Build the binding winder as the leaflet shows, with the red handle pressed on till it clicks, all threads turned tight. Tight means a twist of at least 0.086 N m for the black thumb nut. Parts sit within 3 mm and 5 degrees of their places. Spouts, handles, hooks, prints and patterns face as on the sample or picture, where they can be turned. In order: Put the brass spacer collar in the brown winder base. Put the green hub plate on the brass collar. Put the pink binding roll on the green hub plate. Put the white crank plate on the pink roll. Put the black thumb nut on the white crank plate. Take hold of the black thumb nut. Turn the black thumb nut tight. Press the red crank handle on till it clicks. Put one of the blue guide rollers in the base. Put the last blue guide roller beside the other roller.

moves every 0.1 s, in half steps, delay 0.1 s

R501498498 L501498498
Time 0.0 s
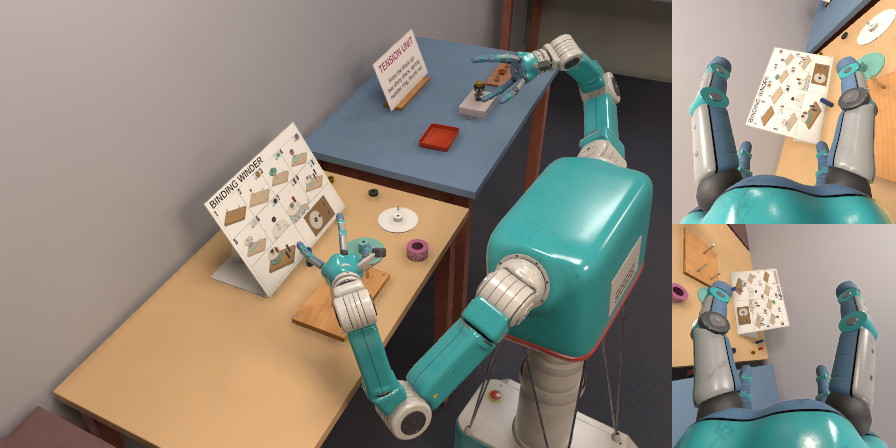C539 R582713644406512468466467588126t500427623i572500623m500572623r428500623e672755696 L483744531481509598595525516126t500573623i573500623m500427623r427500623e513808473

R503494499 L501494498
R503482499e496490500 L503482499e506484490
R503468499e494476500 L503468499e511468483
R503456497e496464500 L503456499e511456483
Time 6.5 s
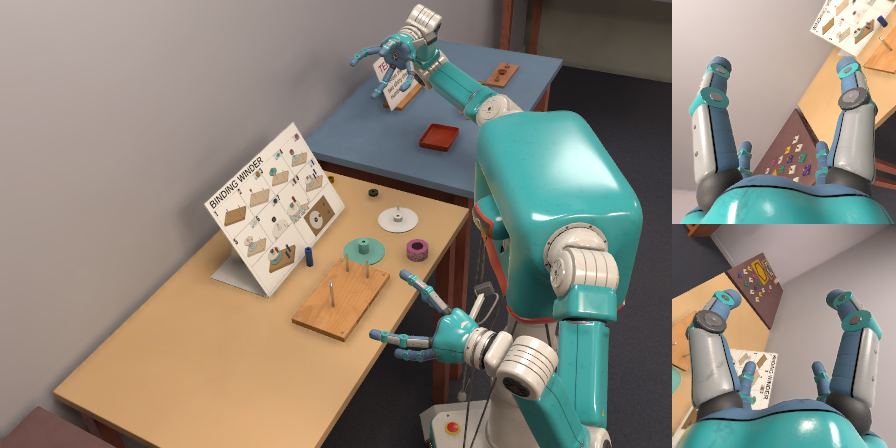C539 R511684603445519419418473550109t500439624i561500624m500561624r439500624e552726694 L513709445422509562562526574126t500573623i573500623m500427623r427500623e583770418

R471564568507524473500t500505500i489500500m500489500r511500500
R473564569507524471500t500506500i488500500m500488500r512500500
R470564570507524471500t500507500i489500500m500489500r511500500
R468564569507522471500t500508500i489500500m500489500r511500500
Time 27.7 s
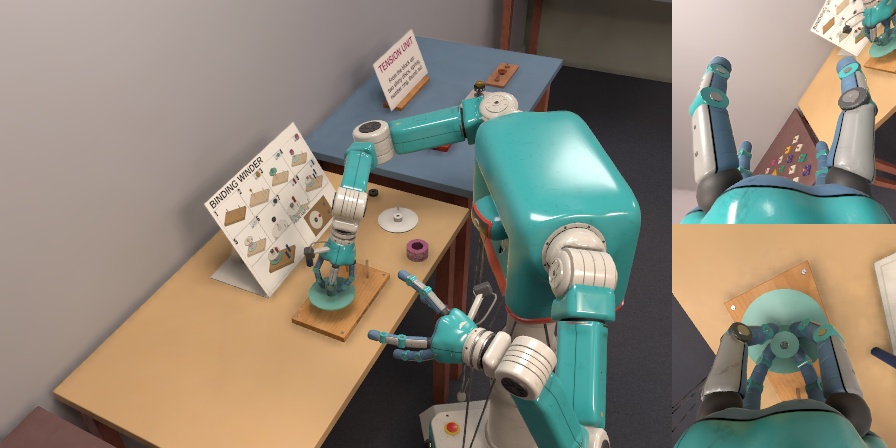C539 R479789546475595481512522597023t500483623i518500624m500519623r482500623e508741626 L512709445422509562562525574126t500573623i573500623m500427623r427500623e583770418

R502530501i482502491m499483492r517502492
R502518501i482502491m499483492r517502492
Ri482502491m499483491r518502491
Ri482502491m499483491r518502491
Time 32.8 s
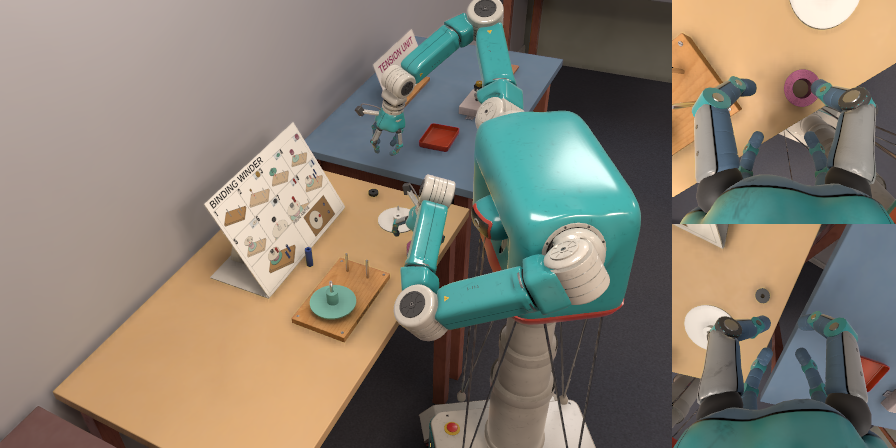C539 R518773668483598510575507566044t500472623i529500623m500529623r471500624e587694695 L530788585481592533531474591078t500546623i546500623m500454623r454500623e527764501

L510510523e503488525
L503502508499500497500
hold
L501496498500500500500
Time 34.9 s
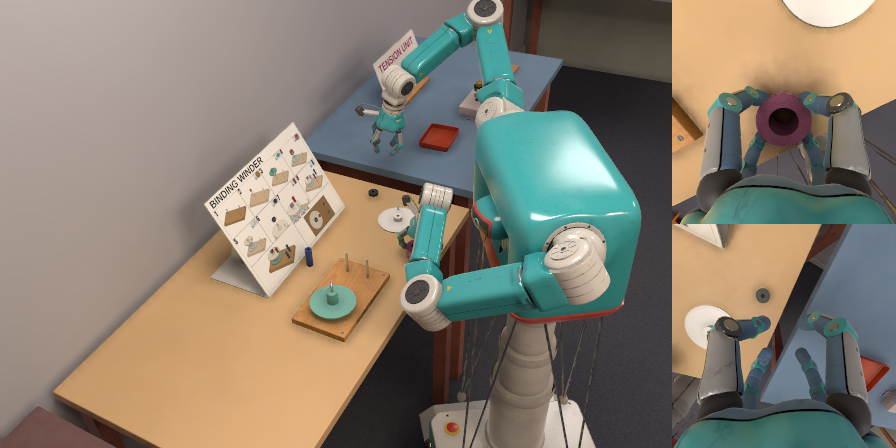C539 R518772668483598510575507566044t500472623i529500623m500529623r471500624e587694695 L532803593483594528526477594048t500529623i530500623m500468623r468500623e530766508

Li485500495
hold
L502496501
hold
hold
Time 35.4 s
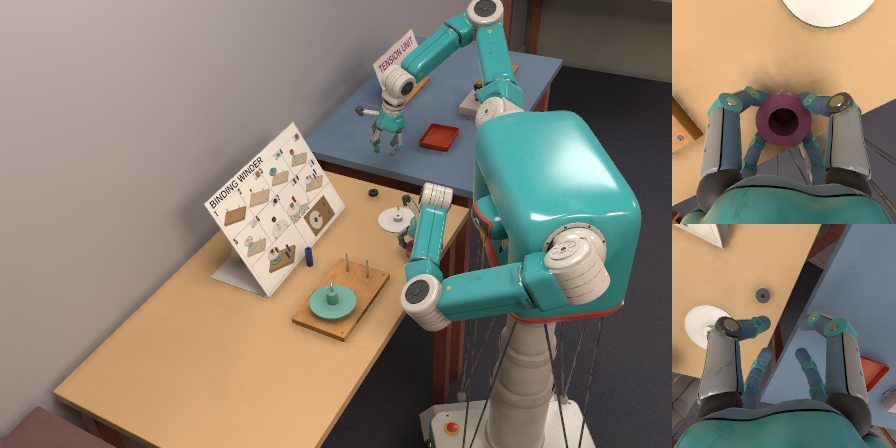C539 R518772668483598510575507566044t500472623i529500623m500529623r471500624e587694695 L532803593483594528526477594047t500529623i530500622m500468623r468500623e530766508

hold
L501474498500496500500
L498450495498492499500
L485438477498486499500
L470436456500482500500
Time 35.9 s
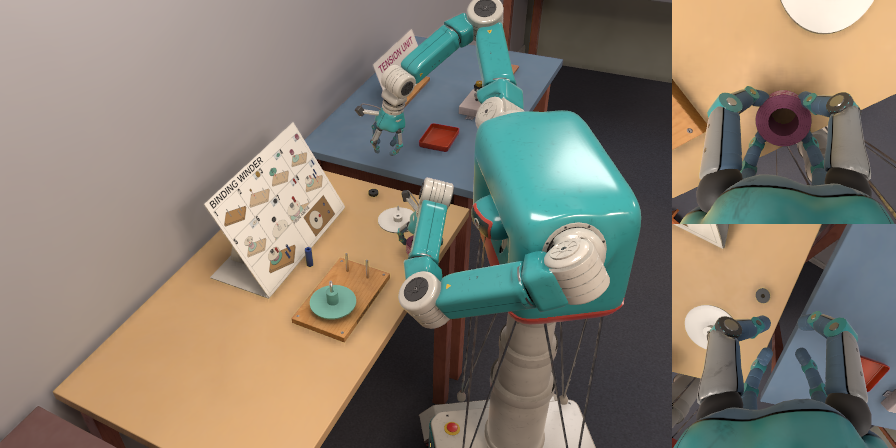C539 R518772668483598510575507566044t500472623i529500623m500529623r471500624e587694695 L532798592482595527523477595047t500529623i530500622m500468623r468500623e529764509

L455448435501482498500e468468446
L442462423499482497500
L434468422498482499500
L431470425498482499500e476464426
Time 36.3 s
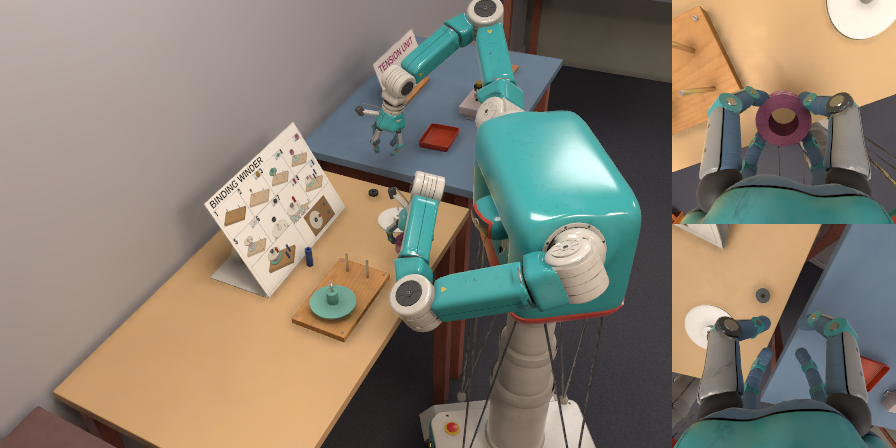C539 R518773668483598510575507566044t500472623i529500623m500529623r471500624e587694695 L522787580480595525511477597047t500529623i530500622m500468623r468500623e523758499

L428470428498482499500e477456428
L423468433498482499500
L419468438500482500500
L416468441500482500500
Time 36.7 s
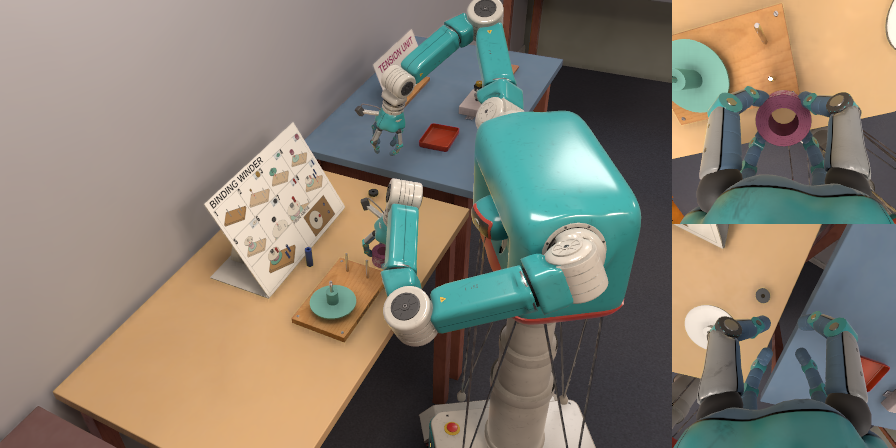C539 R518773668483598510575507566044t500472623i529500623m500529623r471500624e587694695 L507781564477595521497478598047t500529623i530500622m500468623r468500623e519751484

L416470445498482499500
L415470449498482499500
L418474457500482500500t500488496m499518494
L426486464499484502500m499518494
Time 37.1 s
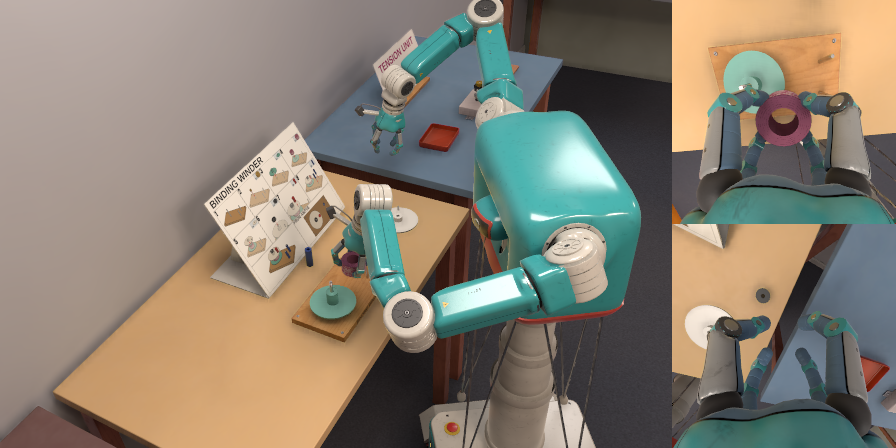C539 R518772668483598510575507566044t500472623i529500623m500529623r471500624e587694695 L489774551475595517484478596047t500529623i530500622m500468623r468500623e518745476

L453516477499488502500i485499495m499518494r518499494
L478546489500492500500i485499495m499518494r518499494e507528499
L495554496i485499495m499518494r518499494e509536499
L502542501i485499496m498518494r518499494e508526497
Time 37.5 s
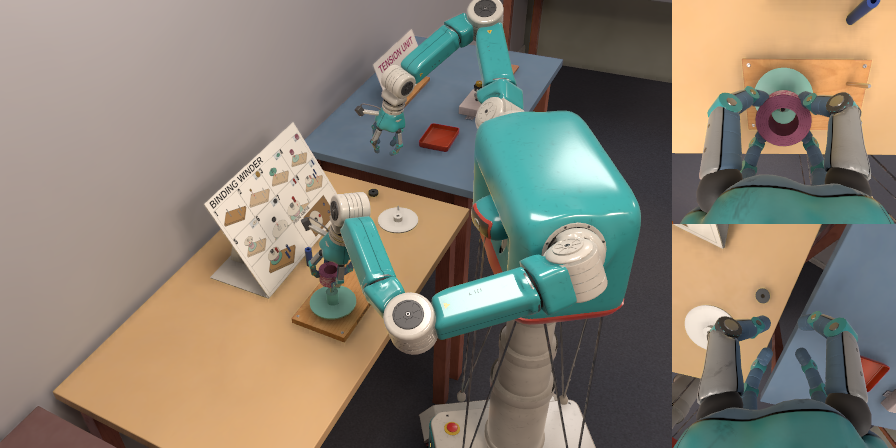C539 R518772668483598510575507566044t500472623i529500623m500529623r471500624e587694695 L477778546474595515475479594047t500529623i530500622m500468623r468500623e519746474

L504522501i485499496m498518494r518499494e504514500
Li485499495m498518494r518499494
L502498501i485499495m498518494r518499494
Li485499495m498518494r518499494
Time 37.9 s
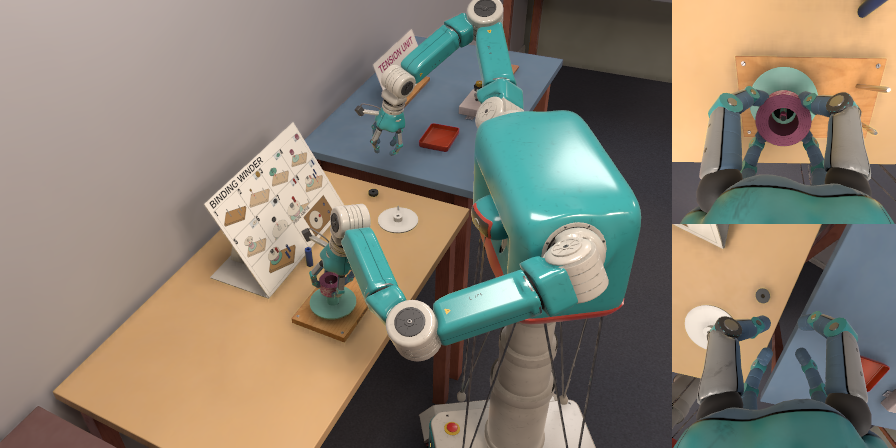C539 R518772668483598510575507566044t500472623i529500623m500529623r471500624e587694695 L477784546474595515475478594047t500529623i530500623m500468623r468500623e520749474

Li485499495m498518494r518499494
L502502501498500499500i485499495m498518494r518499494
L500506500i485499495m498518494r518499494
L500506500497500501500i485499495m498518494r518499494
L502508501i485499495m498518494r518499494
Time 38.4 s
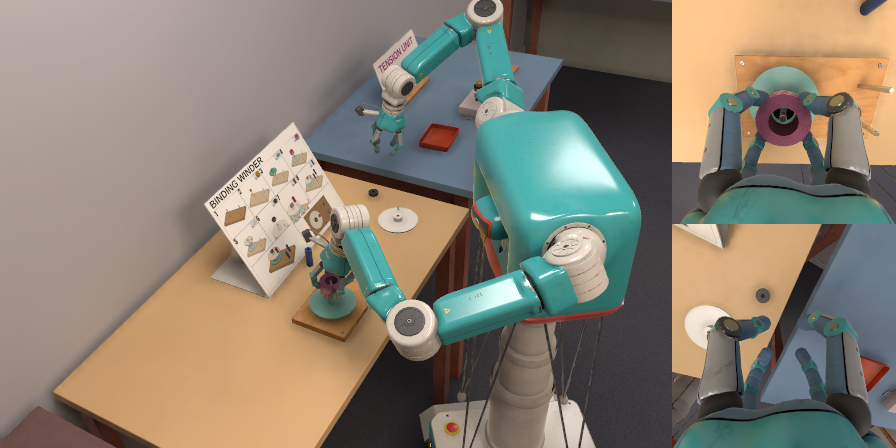C539 R518773668483598510575507566044t500472623i529500623m500529623r471500624e587694695 L477785546474596514475479595047t500529623i530500623m500468623r468500623e520750474

L502508501i485499495m498518494r518499494
L500508500i485499495m498518494r518499494
L501508498i485499495m498518494r518499494
L503508499i485499495m498518494r518499494
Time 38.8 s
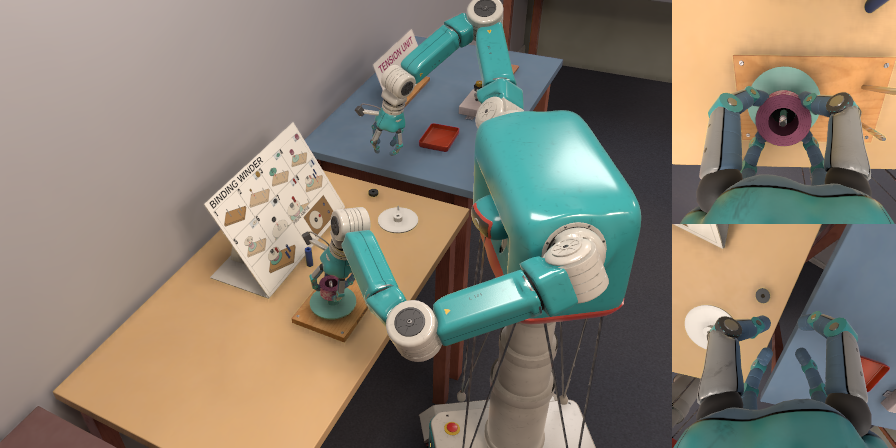C539 R518773668483598510575507566044t500472623i529500623m500529623r471500624e587694695 L477787546473596513475480595047t500529623i530500623m500468623r468500623e520750474

L502506501i485499495m498518494r518499494
L502506501i485499495m498518494r518499494
L500506500i485499495m498518494r518499494
L500508500i485499495m498518494r518499494
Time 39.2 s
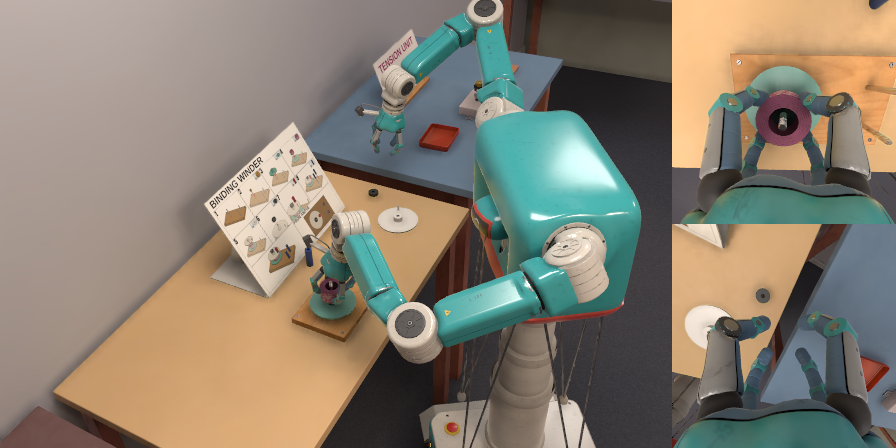C539 R518772668483598510575507566044t500472623i529500623m500529623r471500624e587694695 L477789546473596513475480595047t500529623i530500623m500468623r468500623e520752474

L502508501i485499495m498518494r518499494
L503508499i485499495m498518494r518499494
L503508499i485499495m497518494r518499494
L501508498i485499495m497518494r518499494
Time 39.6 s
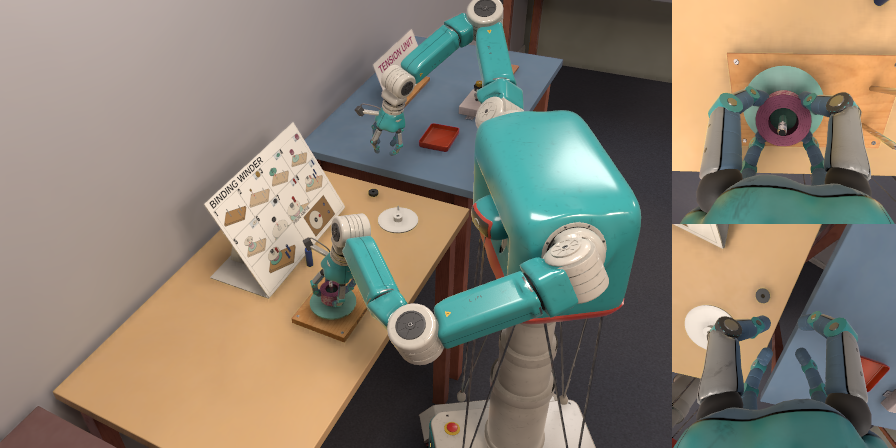C539 R518772668483598510575507566044t500472623i529500623m500529623r471500624e587694695 L477792546473596513475480595047t500529623i530500623m500468623r468500623e521753474

L500508500i485499495m497518494r518499494
L502506501i485499495m497518494r518499494
L502502501i485499495m497518494r518499494
Li485499495m497518494r518499494
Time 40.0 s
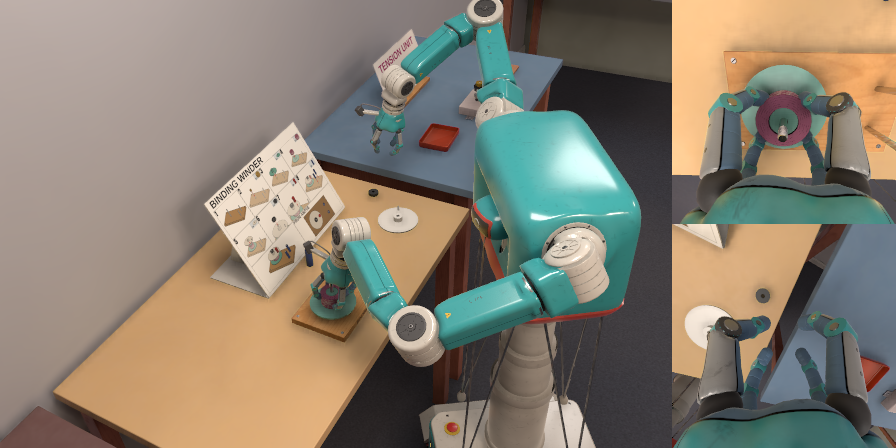C539 R518773668483598510575507566044t500472623i529500623m500529623r471500624e587694695 L477794546474596513475480595047t500529623i530500623m500468623r468500623e521754474

Li485498495m497518494r518499494
Li485498495m497518494r518499494
Lt500491498i489499497m498514496r514499496
L500498500t500497499i496500499m499505499r505500499
Lt500501500i501500500m500499500r499500500
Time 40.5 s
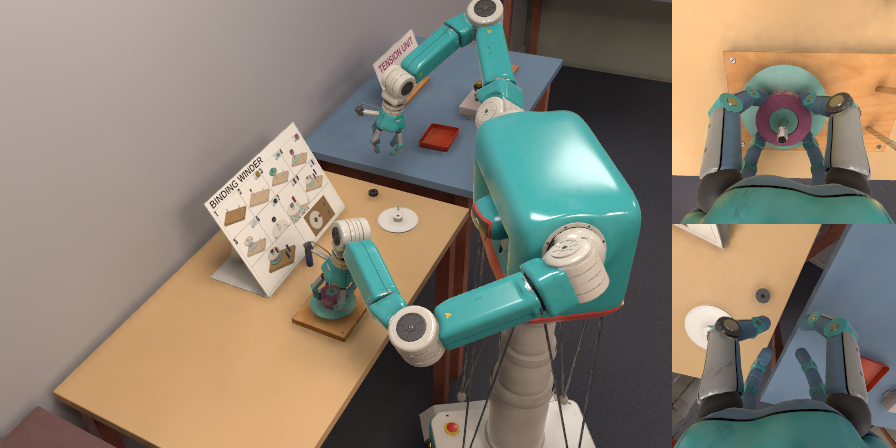C539 R518772668483598510575507566044t500472623i529500623m500529623r471500624e587694695 L477794546473596513475480595048t500529623i530500623m500468623r468500623e521754474

Lt500502500i502500500m500498500r498500500
L503492499t500503500i503500500m500497500r497500500
L503476499t500504500i504500500m500496500r496500500
L502456501t500510500i509500500m500492500r492500500
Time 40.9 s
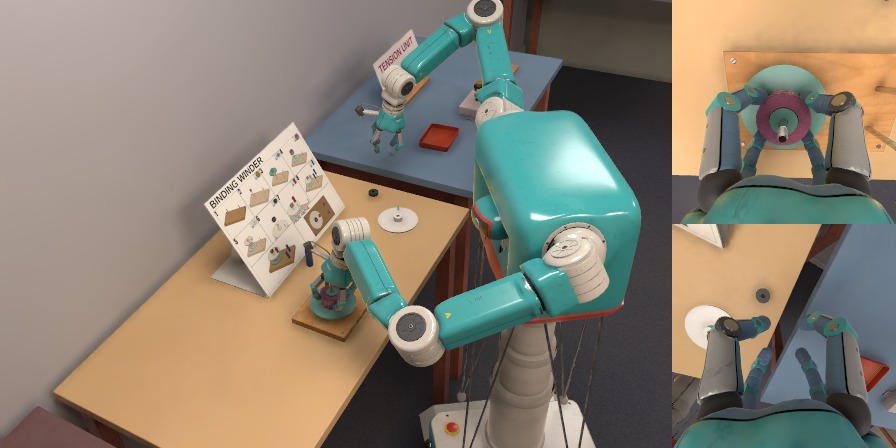C539 R518773668483598510575507566044t500472623i529500623m500529623r471500624e587694695 L477793546474596513475480595054t500532623i533500623m500465623r465500623e521754474

L502436501m500494500r494500500
L502426501
L502434501i503500500
L502454501
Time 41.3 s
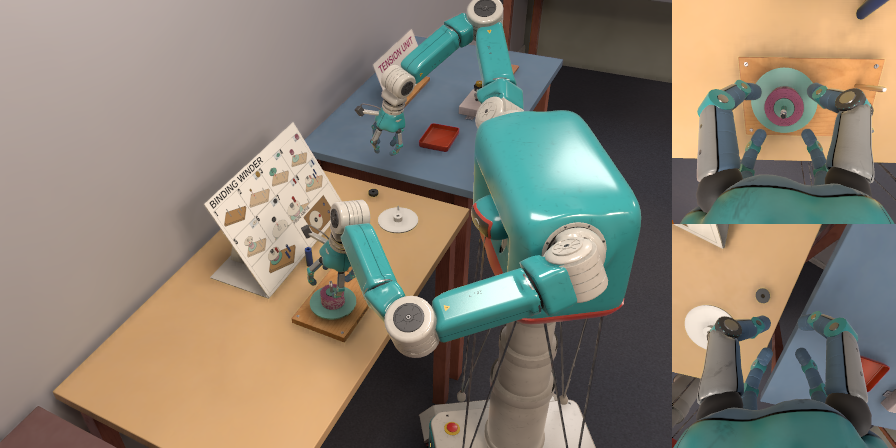C539 R518772668483598510575507566044t500472623i529500623m500529623r471500624e587694695 L477780546473595513475480595069t500541623i540500623m500459623r459500623e519747474

L500474500
hold
hold
hold
R502504490501488498500t500498500i501500500m500501500r499500500 L520492487499498497500e504512489
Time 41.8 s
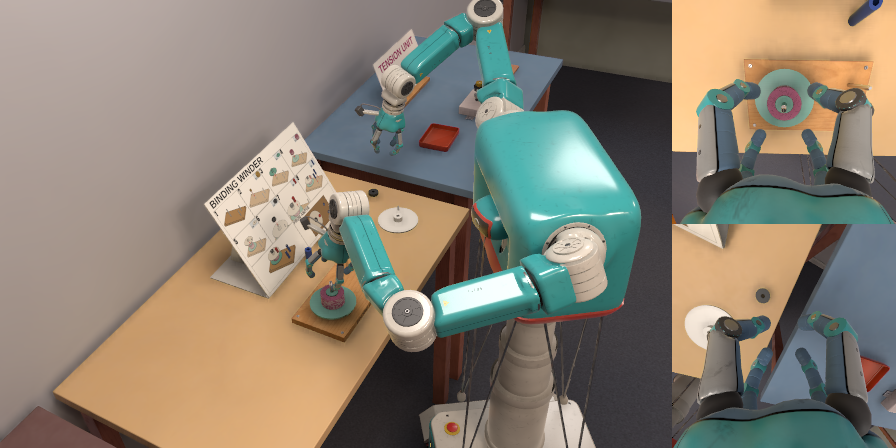C539 R518773668483598510575507566044t500472623i529500623m500529623r471500624e587694695 L477776546473596513475480595069t500541623i541500623m500459623r459500623e518744475

R504510480501476496500 L540484471e507510473
R505514472501470496500t500499500 L558474456498498495500e506490453
R506516470501466496500 L575468448497498492500e504456435
R506518470500464494500 L584466441496496490500e508444432
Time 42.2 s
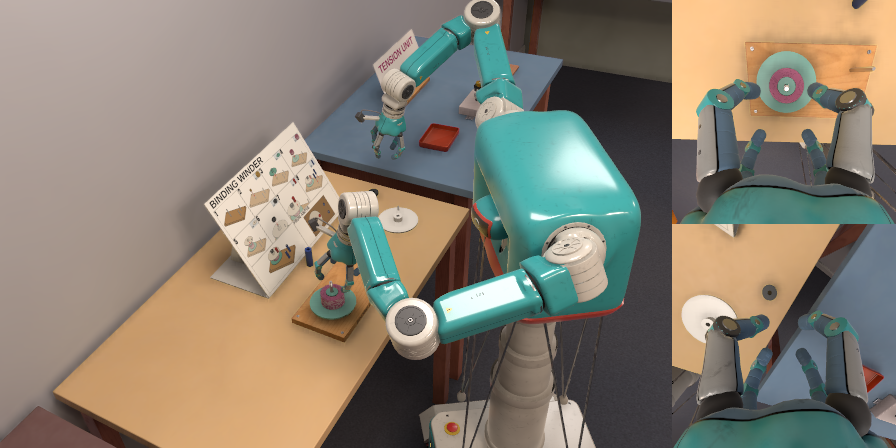C539 R518775664484598508565505576046t500470623i530500623m500530623r470500624e585696696 L484773541475596512473481595069t500541623i541500623m500459623r459500623e519744469

R506518470500464494500 L585466439496496490500e514442432
R506518468502464494500 L585466439496496490500e519436432
R506518468502464494500 L585466437496496490500e524440434
R504516469500464496500 L587466438494496489500e526456446
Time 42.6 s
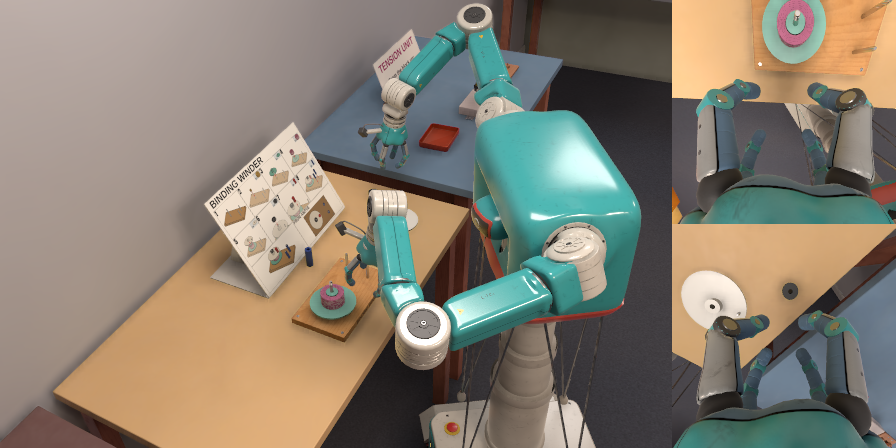C539 R519779658486599505543502590046t500470623i530500623m500530624r470500624e581701697 L502766528481598509470486594069t500541623i541500623m500459623r459500623e522731454

R504516469501464496500 L584464441496496490500e530456447
R506520470502464494500 L581468442496496490500e537450446
R506518470500464494500 L576468444496496490500e536454452
R506516470500464494500 L560474457497498492500
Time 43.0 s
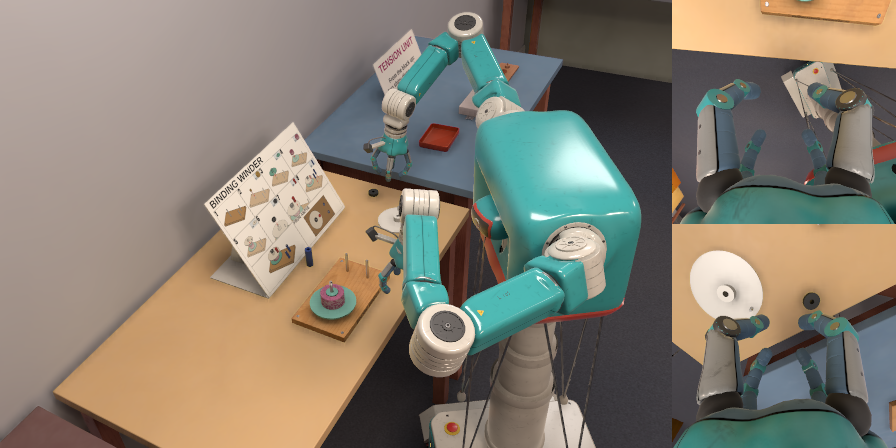C539 R520784651489599502517500599046t500470623i530500623m500530624r470500624e575707699 L521760515488599505466491594069t500541623i541500623m500459623r459500623e529721442

R506518468501464496500 L542482470498498495500
R504518469501464496500 L521490485
R504518469500464494500
R504518469500464494500 L502498501
